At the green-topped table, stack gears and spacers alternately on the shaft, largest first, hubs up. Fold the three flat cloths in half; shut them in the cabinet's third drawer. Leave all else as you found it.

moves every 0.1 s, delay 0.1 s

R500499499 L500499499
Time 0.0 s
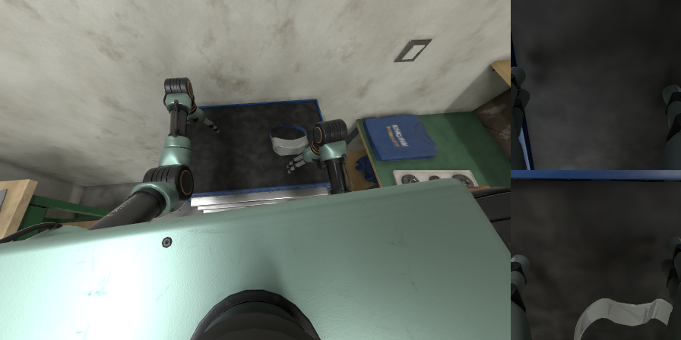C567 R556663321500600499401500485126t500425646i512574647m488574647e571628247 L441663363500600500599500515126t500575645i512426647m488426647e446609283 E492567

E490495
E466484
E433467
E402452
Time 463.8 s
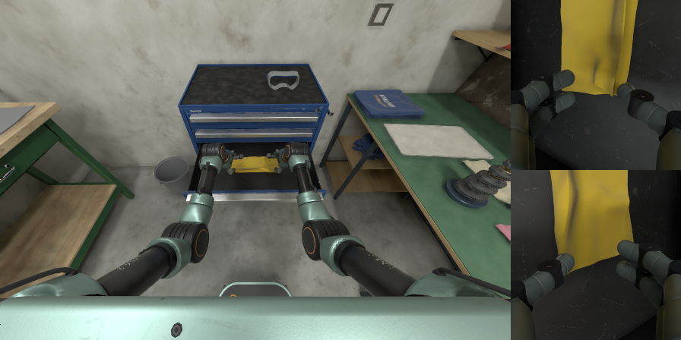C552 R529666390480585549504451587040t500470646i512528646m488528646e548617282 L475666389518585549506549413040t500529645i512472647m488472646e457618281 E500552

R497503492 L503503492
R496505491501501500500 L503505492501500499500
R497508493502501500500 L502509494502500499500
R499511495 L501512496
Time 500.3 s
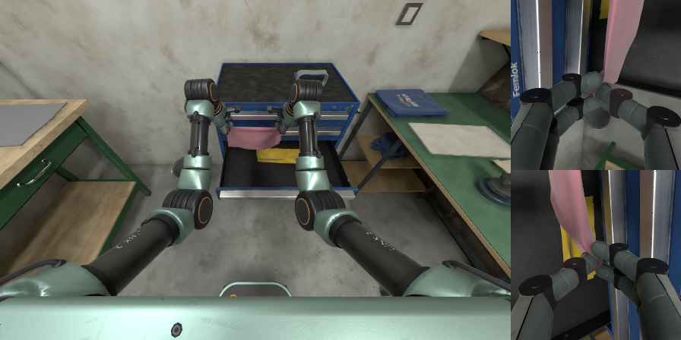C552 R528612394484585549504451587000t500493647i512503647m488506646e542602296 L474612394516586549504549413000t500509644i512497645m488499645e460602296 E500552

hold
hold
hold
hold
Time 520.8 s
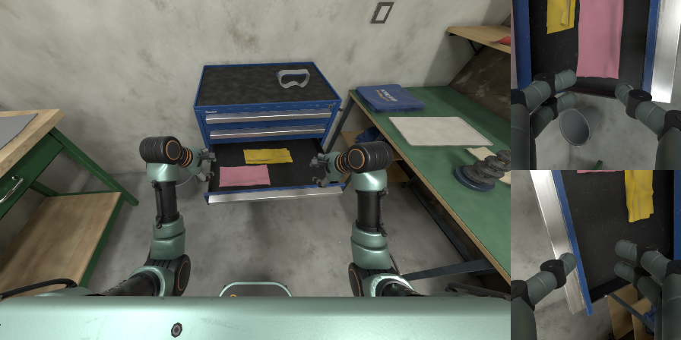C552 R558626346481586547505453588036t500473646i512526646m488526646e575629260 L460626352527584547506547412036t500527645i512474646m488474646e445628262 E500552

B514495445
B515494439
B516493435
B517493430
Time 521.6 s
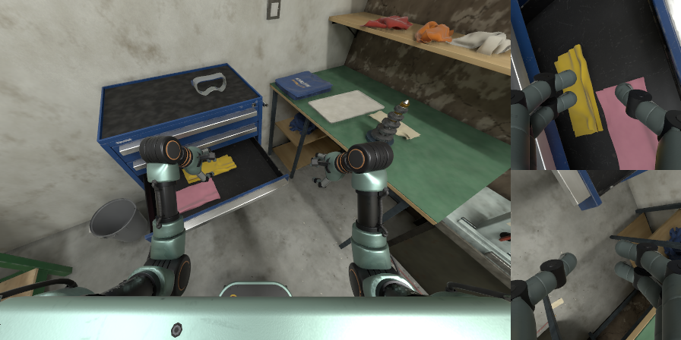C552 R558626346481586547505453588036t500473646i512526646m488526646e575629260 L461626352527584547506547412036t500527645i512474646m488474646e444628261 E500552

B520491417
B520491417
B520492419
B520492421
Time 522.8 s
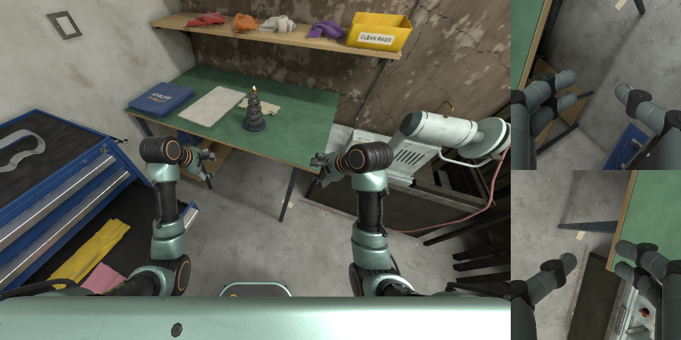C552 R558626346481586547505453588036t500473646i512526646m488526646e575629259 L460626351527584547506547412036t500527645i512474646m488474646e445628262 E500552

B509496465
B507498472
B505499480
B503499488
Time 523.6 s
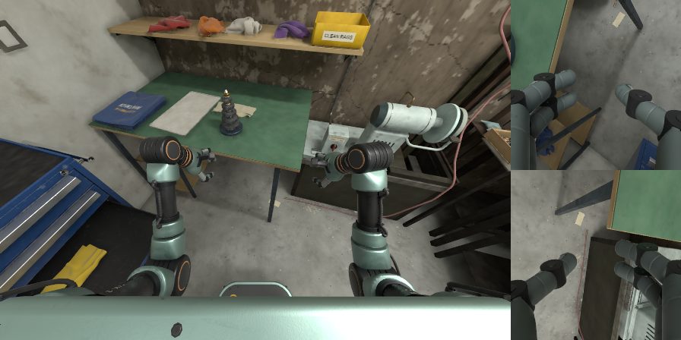C551 R558626346481586548505452588036t500473646i512526646m488526646e576629259 L460625352527584547506548412036t500527645i512474646m488474646e446628264 E500552

B533527500
B539532501
B544537501
B547539501
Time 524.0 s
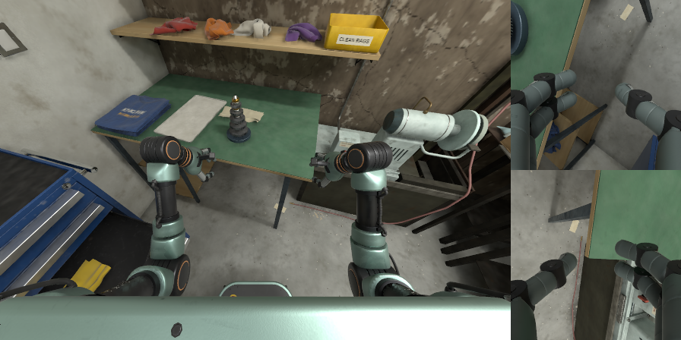C552 R558626346481586547505453588036t500473646i512526646m488526646e578629257 L460626352527584547506547412036t500527645i512474646m488474646e447628262 E500552

B549540501
L499500499 B548539500
B546538500
B540533501
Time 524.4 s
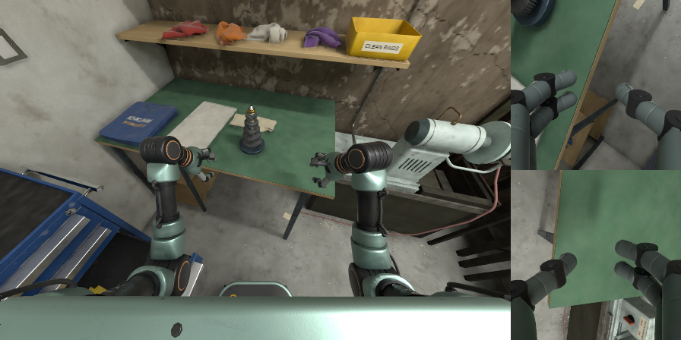C552 R558626346481586547505453588036t500473646i512526646m488526646e578629256 L460626351527584547506547412036t500527645i512474646m488474646e448628261 E500552

B533528501
B526521500
B517514500
B507506500
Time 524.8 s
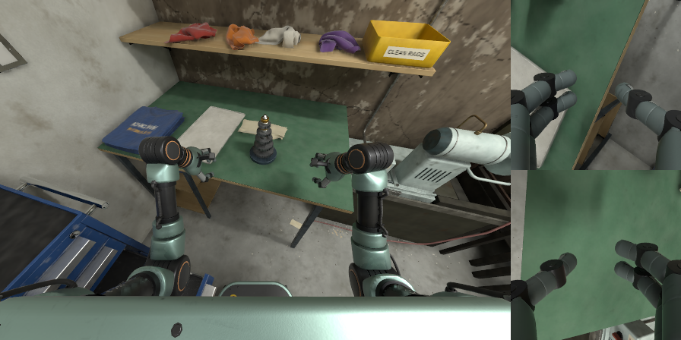C552 R558626345481586547505453588036t500473646i512526646m488526646e578629257 L461626351527584547506547412036t500527645i512474646m488474646e447628262 E500552

hold
hold
hold
hold
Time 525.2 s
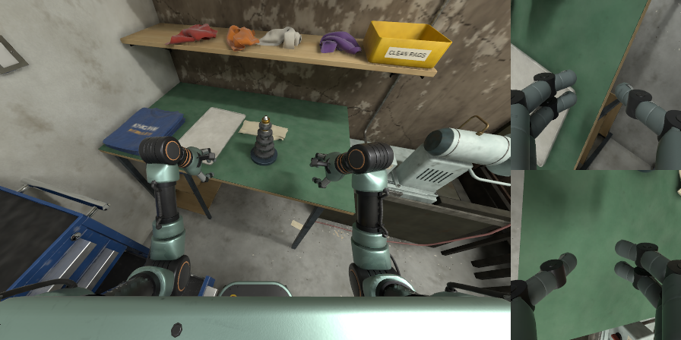C551 R558626346481586548505453588036t500473646i512526646m488526646e576629259 L460626351527584547506547412036t500527645i512474646m488474646e445629264 E500552

hold
hold
hold
hold
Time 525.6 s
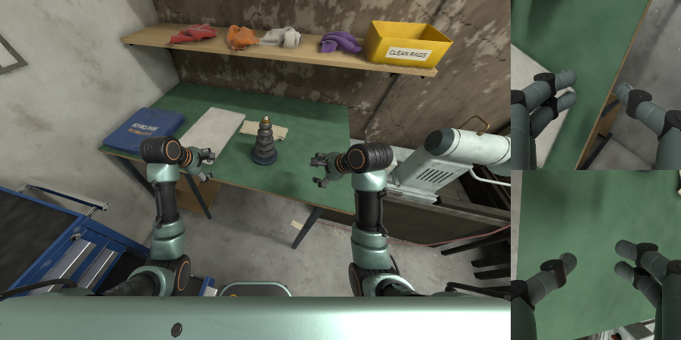C552 R558626346481586547505453588036t500473646i512526646m488526646e576629259 L460626352527584547506547412036t500527645i512474646m488474646e446628264 E500552

B505500500
B517501499
B530503498
B542504497
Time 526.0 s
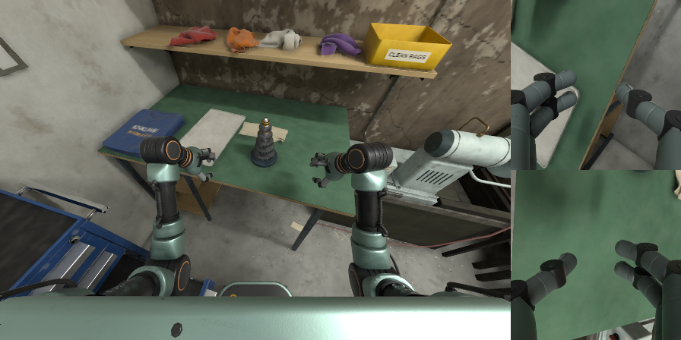C551 R558626347481586548505452588036t500473646i512526646m488526646e576629260 L460625353527584548506548412036t500527645i512474646m488474646e446629264 E500552

B552504497
B556504497
B558504496
B556504496
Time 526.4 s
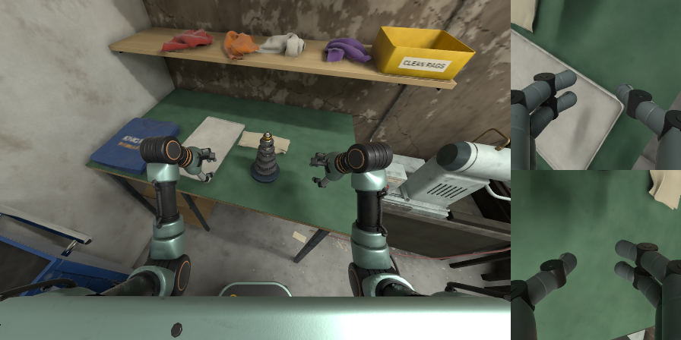C552 R558626346481586547505453588036t500473646i512526646m488526646e576629256 L460626352527584547506547412036t500527645i512474646m488474646e446628260 E500552

B552504497
B544503498
B532502498
B519502498
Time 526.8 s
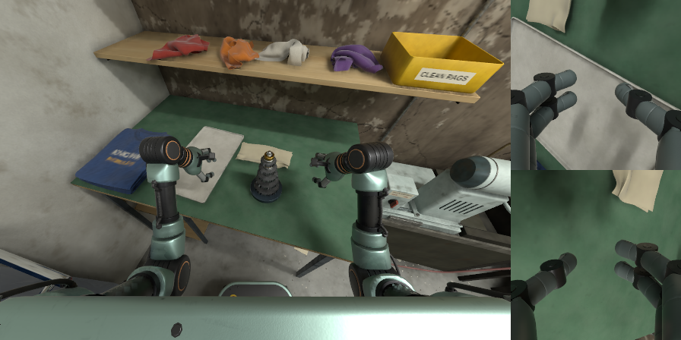C552 R558626345481586547505453588036t500473646i512526646m488526646e577629256 L460626351527584547506547412036t500527645i512474646m488474646e446628260 E500552

hold
hold
hold
hold
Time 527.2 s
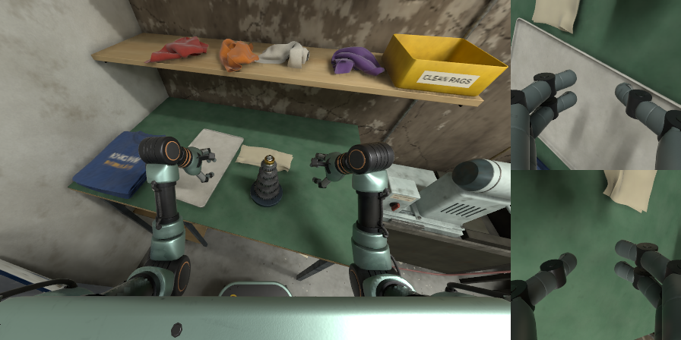C551 R558626346481586548505452588036t500473646i512526646m488526646e576629259 L460626351527584547506547412036t500527645i512474646m488474646e446629264 E500552

hold
hold
hold
hold
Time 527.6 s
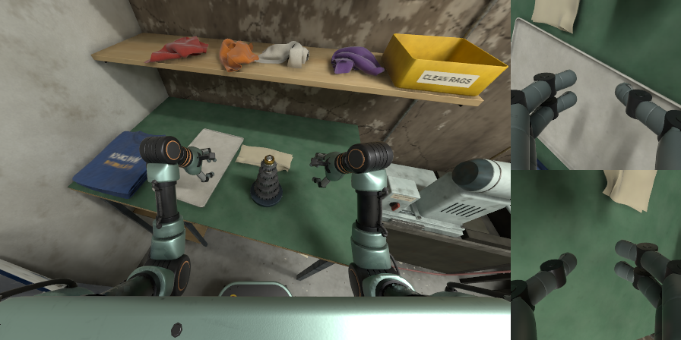C552 R558626346481586547505453588036t500473646i512526646m488526646e576629259 L460626351527584547506547412036t500527645i512474646m488474646e446628263 E500552

hold
hold
R499500504499500500500 L502500502499501500500
R498500508498501500500 L505500505498501501500
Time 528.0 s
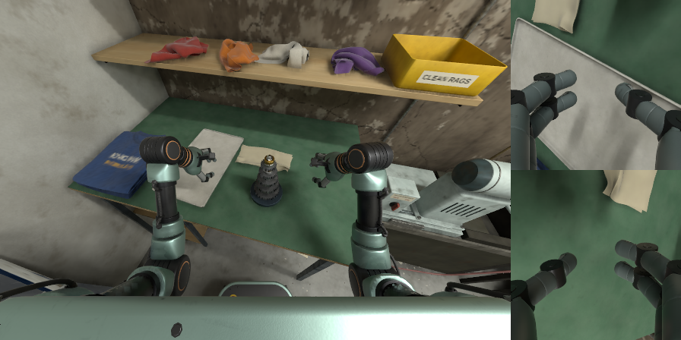C552 R558626346481586547505453588036t500473646i512526646m488526646e576629259 L460626352527584547506547412036t500527645i512474646m488474646e446628264 E500552

R496500512496502500500 L508500509497502501500
R495500516495502501500 L510501512497503501500
R493502520495502501500 L512502515496503502500
R491504522494503501500 L515503517495504502500
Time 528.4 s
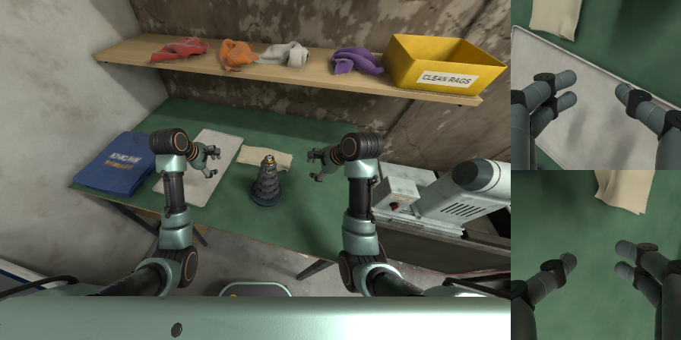C552 R556627353481589542508459591036t500473646i512526646m488526646e571627266 L464627356527587542502543410036t500527645i512474646m488474646e450626269 E500552

R489505522492504501500 L517505519494504503500
R487505521492504501500 L517506520493504503500
R484506518492503501500 L518507521493505503500
R483508513492503500500 L516508520494505503500
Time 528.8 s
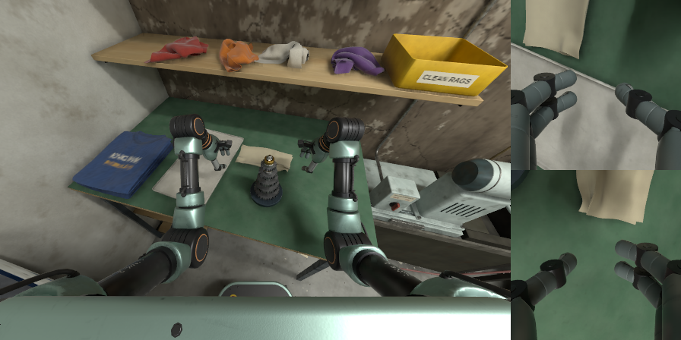C552 R551630362482593532513470595036t500473646i512526646m488526646e562622277 L472630365526592531494533406036t500527645i512474646m488474646e457619278 E500552

R481509510491504498500 L516508519493505505500
R480510508491505497500 L516509519492505507500
R480511507492504496500 L515511519492504507500
R481511506492504496500 L514512517493504507500
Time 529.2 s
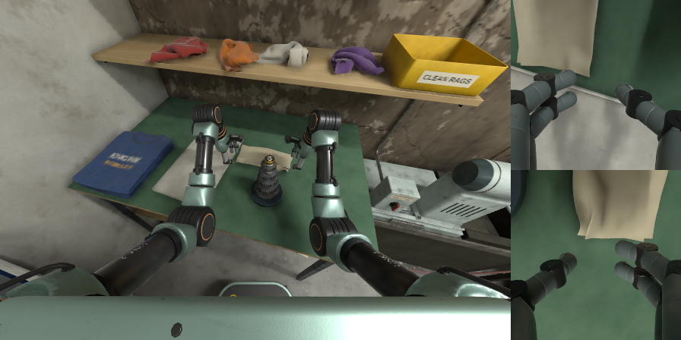C552 R543635367486597519519483597036t500473646i512526646m488526646e553616284 L479635374520597517484520403036t500527645i512474646m488474646e462610289 E500552

R483510505493503497500 L512510514495504506500
R486509503494503497500 L509508510496503505500
R489506502496502498500 L506506507497502504500
R492504501498501499500 L504505505498501503500
